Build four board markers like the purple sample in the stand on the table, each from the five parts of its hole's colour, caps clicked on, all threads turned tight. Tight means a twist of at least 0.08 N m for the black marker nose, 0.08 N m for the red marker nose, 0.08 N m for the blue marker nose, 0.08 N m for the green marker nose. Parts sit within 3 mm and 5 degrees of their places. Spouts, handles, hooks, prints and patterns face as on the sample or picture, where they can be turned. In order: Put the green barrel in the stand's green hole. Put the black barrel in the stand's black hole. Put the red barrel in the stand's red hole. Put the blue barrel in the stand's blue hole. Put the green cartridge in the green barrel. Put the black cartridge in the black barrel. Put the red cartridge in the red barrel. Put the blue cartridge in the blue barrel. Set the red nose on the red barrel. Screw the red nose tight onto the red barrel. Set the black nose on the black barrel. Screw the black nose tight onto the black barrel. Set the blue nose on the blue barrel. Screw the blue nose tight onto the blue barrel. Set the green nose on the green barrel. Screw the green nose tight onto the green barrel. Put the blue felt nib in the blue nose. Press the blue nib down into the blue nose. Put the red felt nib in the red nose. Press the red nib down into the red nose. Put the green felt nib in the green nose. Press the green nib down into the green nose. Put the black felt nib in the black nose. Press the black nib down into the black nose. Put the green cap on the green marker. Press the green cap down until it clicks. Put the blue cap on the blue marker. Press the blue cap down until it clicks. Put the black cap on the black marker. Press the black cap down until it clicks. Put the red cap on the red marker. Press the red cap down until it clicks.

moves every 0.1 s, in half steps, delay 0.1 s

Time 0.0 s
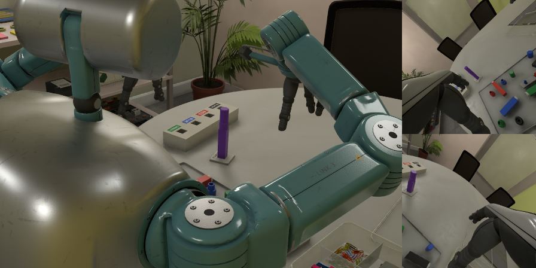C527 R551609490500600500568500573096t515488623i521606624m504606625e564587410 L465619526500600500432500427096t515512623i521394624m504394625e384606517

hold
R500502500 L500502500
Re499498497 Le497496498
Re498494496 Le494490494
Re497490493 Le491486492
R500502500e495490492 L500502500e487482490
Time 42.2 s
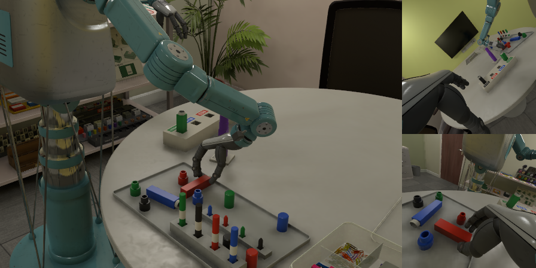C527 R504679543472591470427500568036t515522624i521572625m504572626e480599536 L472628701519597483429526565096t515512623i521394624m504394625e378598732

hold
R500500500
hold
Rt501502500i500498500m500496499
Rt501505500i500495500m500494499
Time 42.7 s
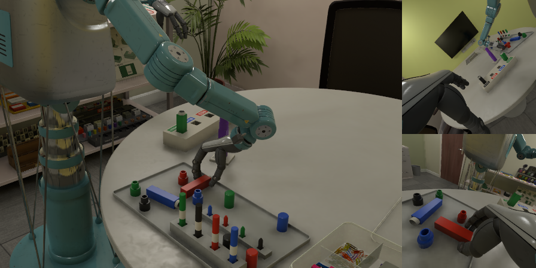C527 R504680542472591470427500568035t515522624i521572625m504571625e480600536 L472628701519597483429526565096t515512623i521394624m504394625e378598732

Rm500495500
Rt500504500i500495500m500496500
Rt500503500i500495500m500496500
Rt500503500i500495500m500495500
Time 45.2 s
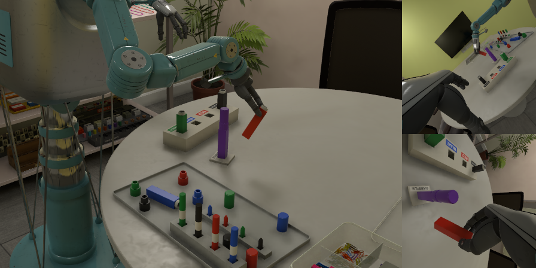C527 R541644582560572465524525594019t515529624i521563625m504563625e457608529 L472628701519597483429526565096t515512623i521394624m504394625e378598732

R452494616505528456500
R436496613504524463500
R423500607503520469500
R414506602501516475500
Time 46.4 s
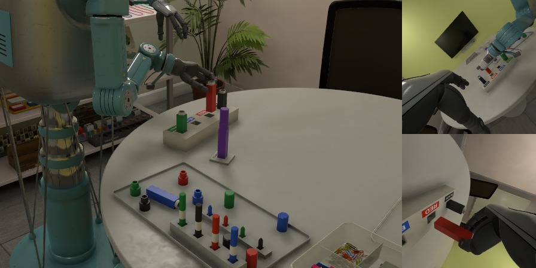C527 R506652635574541447558500581019t515529624i521563625m504563625e440636571 L472628701519597483429526565096t515512623i521394624m504394625e378598732

hold
hold
hold
R500500500
R500502504498500503500e508500502
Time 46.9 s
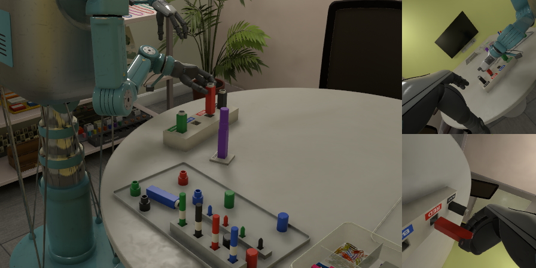C527 R506653635574541447558500582019t515529624i521563625m504563625e440636571 L472628701519597483429526565096t515512623i521394624m504394625e378598732

R498506508499498506500e514500504
R500506504
R499506502
R500504500
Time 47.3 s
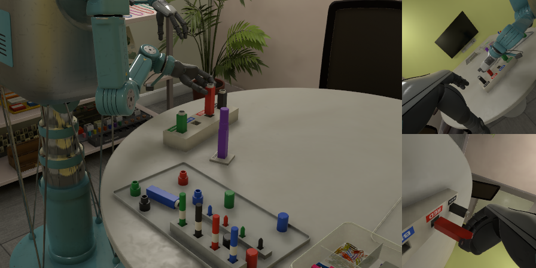C527 R506654636574543448557502582019t515529624i521563625m504563625e442636571 L472628701519597483429526565096t515512623i521394624m504394625e378598732

R500506500
R500510500
R500510500
R500510500
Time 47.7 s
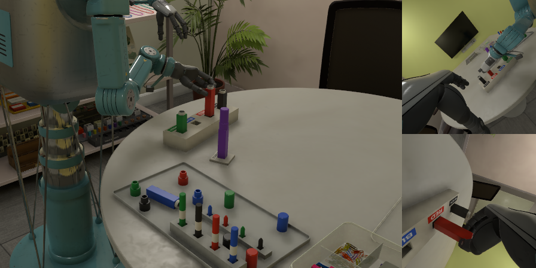C527 R506655636574543448557502582019t515529624i521563625m504563625e442636571 L472628701519597483429526565096t515512623i521394624m504394625e378598732

R500510500
R500512500
R500512500
R499510502
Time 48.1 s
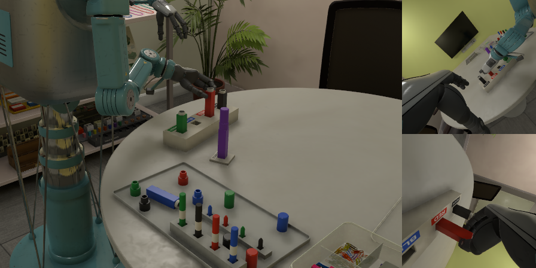C527 R506658636574543448557502582019t515529624i521563625m504563625e442636571 L472628701519597483429526565096t515512623i521394624m504394625e378598732

R499510502
R500510500
R500510500
R500510500
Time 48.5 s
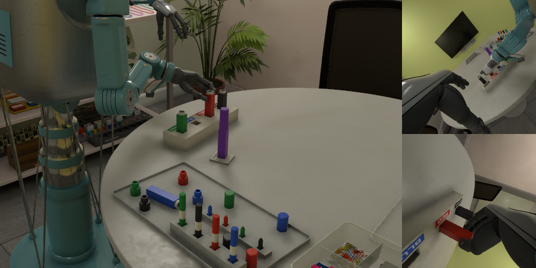C527 R506660637574543448557502582019t515529624i521563625m504563625e441636571 L472628701519597483429526565096t515512623i521394624m504394625e378598732

R500512500
R500512500e510498499
R500510500e515498498
R500510500e510500499
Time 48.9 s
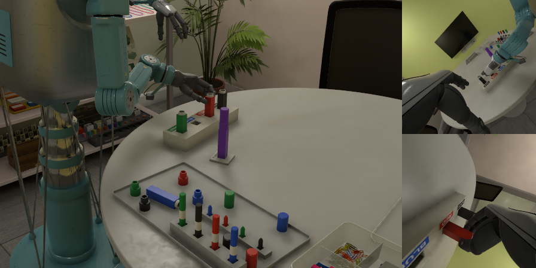C527 R506662637574543448557502582019t515529624i521563625m504563625e443636571 L472628701519597483429526565096t515512623i521394624m504394625e378598732

R500510500e504500500
R500510500
R500510500
hold
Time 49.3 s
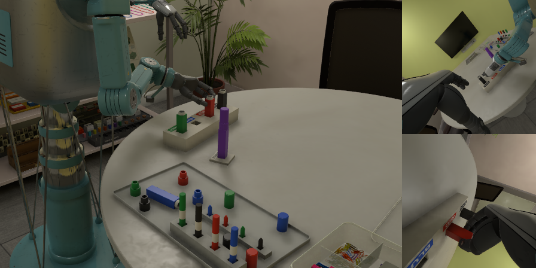C527 R506664636574543448557502582019t515529624i521563625m504563625e443636571 L472628701519597483429526565096t515512623i521394624m504394625e378598732

R500500500
hold
hold
hold
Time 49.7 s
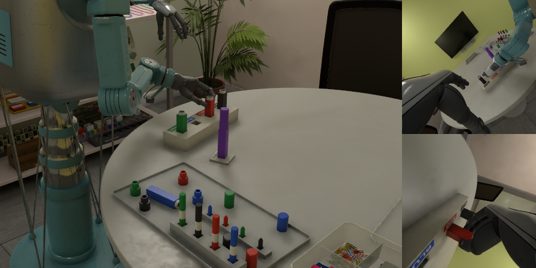C527 R506664636574543448557502582020t515528624i521563625m504563625e443636571 L472628701519597483429526565096t515512623i521394624m504394625e378598732

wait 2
R500502500t501511497i499494498m500497499
Rt500504499i500498499m500499500
Rt500499500i501500500m500501500
R499498502i500501500m500501500
R492482505t500499500i500502500m500502500
R487460511t500498500i500502500m500502500
R478438517t500495500i500505500m500505500
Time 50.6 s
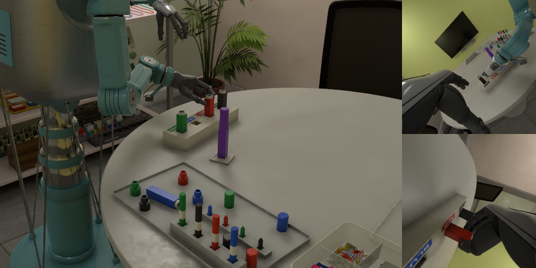C527 R504661638574543448557502582024t515526624i521565625m504566625e442636572 L472628701519597483429526565096t515512623i521394624m504394625e378598732

R473420517t500495500i500506500m500506500e514502520
R478406498496504507500i500505500m500505500e524500519
R491402473493506515500i500503500e516500517
R515422437493508524500t501499500e504500498
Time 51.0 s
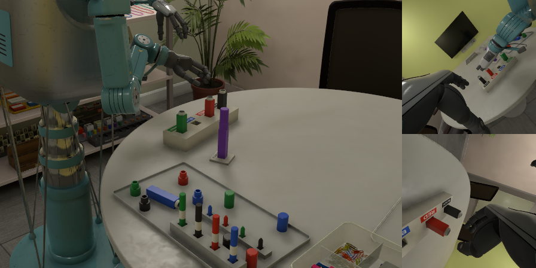C527 R500642637570546446558507581035t514522624i521571625m504572625e445636575 L472628701519597483429526565096t515512623i521394624m504394625e378598732

R542446404492510528500e509496477
R559466388493510531500
R565476385495510535500
R567482386496512537500
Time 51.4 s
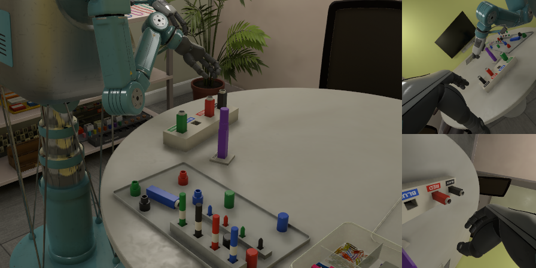C527 R510633614554558439560524576036t515521624i521572625m504572625e449634568 L472628701519597483429526565096t515512623i521394624m504394625e378598732

R565486385499512539500
R560490382504512543500e549480469
R553494378508512545500e551476466
R540500372513514548500e549460436
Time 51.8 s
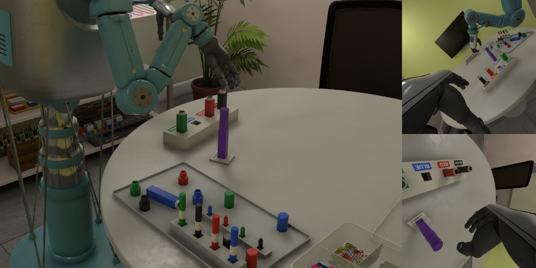C527 R522632589529572437556541572036t515521624i521572625m504572625e460630562 L472628701519597483429526565096t515512623i521394624m504394625e378598732

R524504369517514548500e538442404
R503506368525514548500e508442402
R483510370531516545500e481454416
R460518377536516536500e450460420
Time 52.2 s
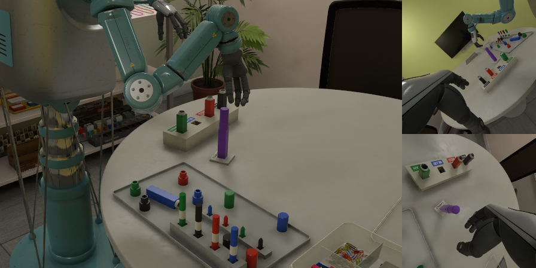C527 R522634561494587450548546575036t515521624i521572625m504572625e462619543 L472628701519597483429526565096t515512623i521394624m504394625e378598732

R442524385538516530500e427458420
R430528392538514523500e409454426
R422534398539514517500e399452436
R416542404537514509500e394458454
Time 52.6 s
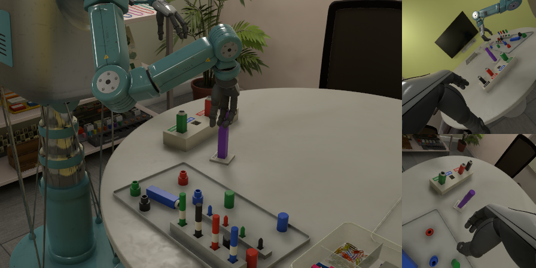C527 R507641539474594479549532581036t515521624i521572625m504572625e444610527 L472628701519597483429526565096t515512623i521394624m504394625e378598732

R414548410536514503500e407480483
R416562418533512496500
R422576429529510494500
R435584449524508491500
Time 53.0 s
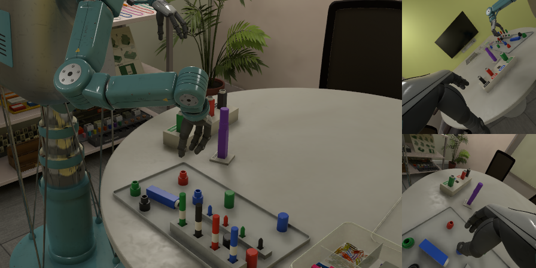C527 R487656521475597508557508582036t515521624i521572625m504572625e427609527 L472628701519597483429526565096t515512623i521394624m504394625e378598732

R452586468518508490500
R473574486510504495500
R490556496
R500538500498500499500
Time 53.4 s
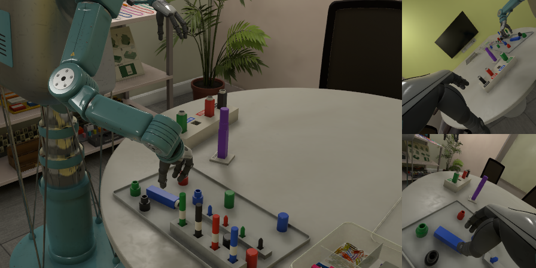C527 R482669519479597516560500580036t515521624i521572625m504572625e425612531 L472628701519597483429526565096t515512623i521394624m504394625e378598732

R500526500
R500514500
hold
hold
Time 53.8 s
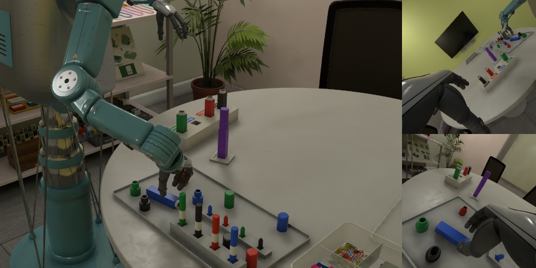C527 R482673518480597515560500580036t515521624i521572625m504572625e426613531 L472628701519597483429526565096t515512623i521394624m504394625e378598732

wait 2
R500508500
R500518500502500501500
R500526500
R500528500
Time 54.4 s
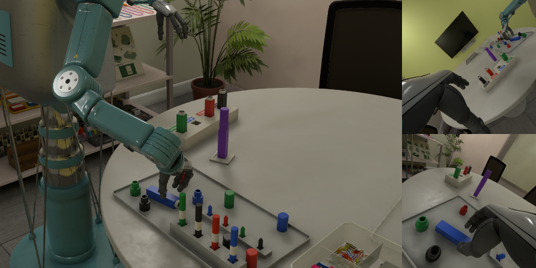C527 R482675518479597516560500580036t515521624i521572625m504572625e428614532 L472628701519597483429526565096t515512623i521394624m504394625e378598732

R502524501
R502518501
R500512500
hold
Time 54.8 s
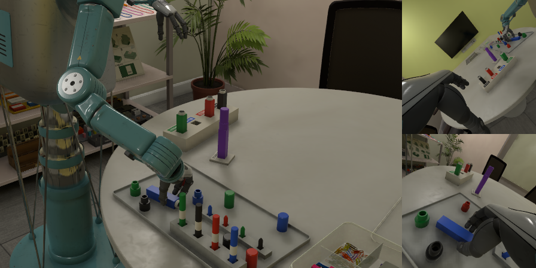C527 R482680519479597516560500580036t515521624i521572625m504572625e429615532 L472628701519597483429526565096t515512623i521394624m504394625e378598732

hold
hold
Rt500505500i500496500m500495500
hold
Rt500505500i500496500m500495500
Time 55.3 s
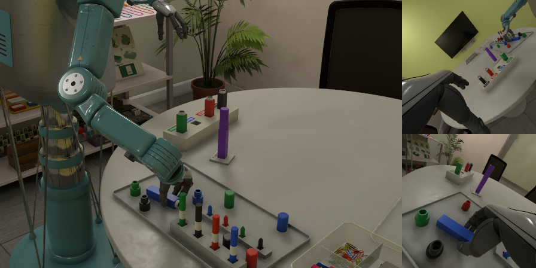C527 R482680519479597516560500580029t515525624i521569625m504568625e429615532 L472628701519597483429526565096t515512623i521394624m504394625e378598732

Rt500504500i500496500m500495500
Rt500504500i500496500m500495500
Rt500504500i500496500m500495500
Rt500499500i500496500m501500500
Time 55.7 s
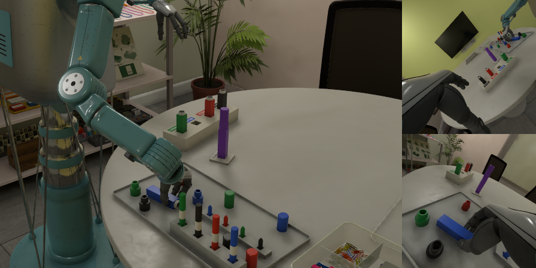C527 R482680519479597516560500580021t516528625i521565625m504563626e429615532 L472628701519597483429526565096t515512623i521394624m504394625e378598732

Rt500501500i500499500m500499500
Rt500506498i500498499m500498499
Rt500512497i500496498m500496498
Rt501513497i499494498m500496498
Rm500495498
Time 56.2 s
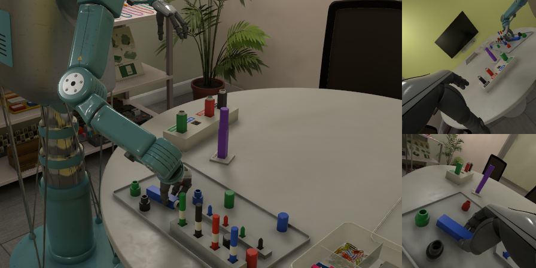C527 R482680519479597516560500580020t516529624i521564625m504563625e429615532 L472628701519597483429526565096t515512623i521394624m504394625e378598732

R500490500499500502500
R502474501497500501500t500510497i500493498
R505460515486496503500
R512450538468494511500
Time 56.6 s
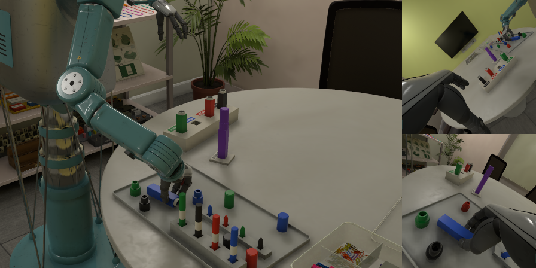C527 R482677519479597513560502580020t516529624i521564625m503563625e426614532 L472628701519597483429526565096t515512623i521394624m504394625e378598732

R517450560453492511500
R522456575444488503500e469502512
R523466582439484493500
R523474585440484480500
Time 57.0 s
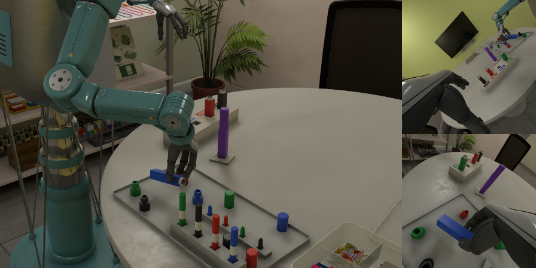C527 R486667530474594476553535578020t516529624i521564625m503563625e419614534 L472628701519597483429526565096t515512623i521394624m504394625e378598732

R522476584446482469500e472506518
R520478582451480461500e473492502
R515482582458480453500e474476489
R514484584465478446500e473478491
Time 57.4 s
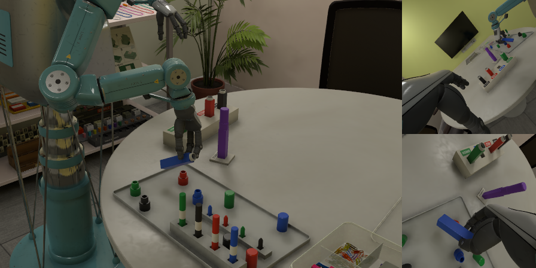C527 R492661549505577436555551566020t516529624i521564625m503563625e413613535 L472628701519597483429526565096t515512623i521394624m504394625e378598732

R512484587474478442500e475484499
R509486592483478440500e477492507
R508486599487478441500e487504513
R504486608493478442500e502514513
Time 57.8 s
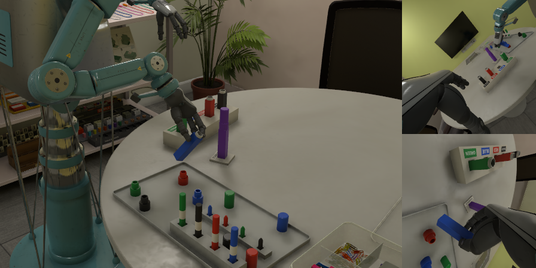C527 R495658566540558429563538568020t516529624i521564625m503563625e409612537 L472628701519597483429526565096t515512623i521394624m504394625e378598732

R498486618498478445500e526524511
R494488625504480451500e544538520
R491488626506482459500e547550538
R490490623506486466500e543556557
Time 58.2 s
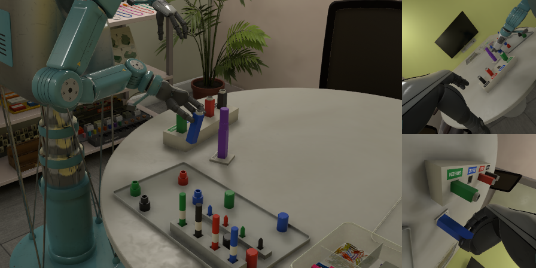C527 R496655592568537437563514577019t516529624i521564625m503563625e416620542 L472628701519597483429526565096t515512623i521394624m504394625e378598732

R492492617506490475500e549556562
R496496598505494484500e547546561
R499502574504496490500e544534550
R499510548500498496500e536522534
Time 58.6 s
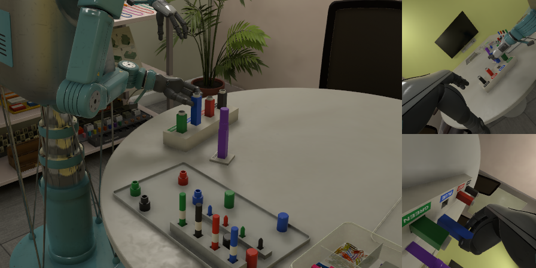C527 R495653615578528443559501581019t516529624i521564625m503563625e426629555 L472628701519597483429526565096t515512623i521394624m504394625e378598732

R500512526499498497500
R503508511
hold
hold
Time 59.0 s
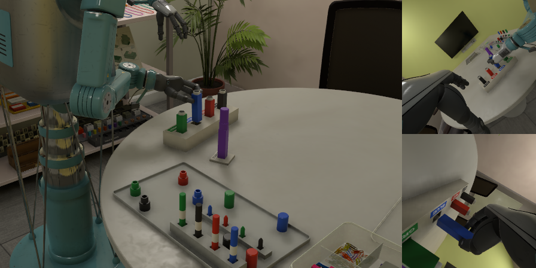C527 R495655620579526444558500581020t516529624i521564625m503563625e428631558 L472628701519597483429526565096t515512623i521394624m504394625e378598732

hold
hold
R497500501497498501500
R498502503492496505500
R497504505491494506500
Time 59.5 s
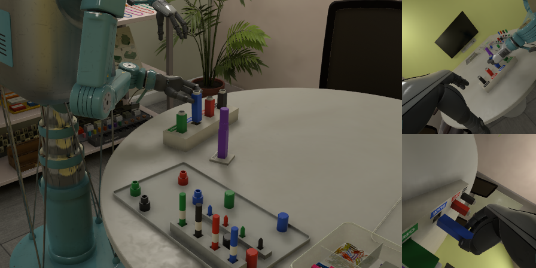C527 R495655620579526444557503582020t516529624i521564625m503563625e428631557 L472628701519597483429526565096t515512623i521394624m504394625e378598732

R498504503
R499504502
R500506500
R500508500
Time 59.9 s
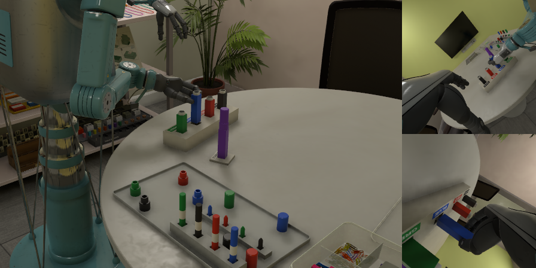C527 R495656621580526445555505583020t516529624i521564625m503563625e428631557 L472628701519597483429526565096t515512623i521394624m504394625e378598732

R500510500
R500510500
R500510500
R500510500
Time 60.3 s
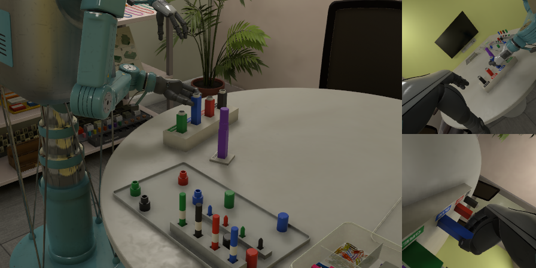C527 R495658621580526445555505583020t516529624i521564625m503563625e428631558 L472628701519597483429526565096t515512623i521394624m504394625e378598732

R500510500
R500510500
R500510500
R500510500
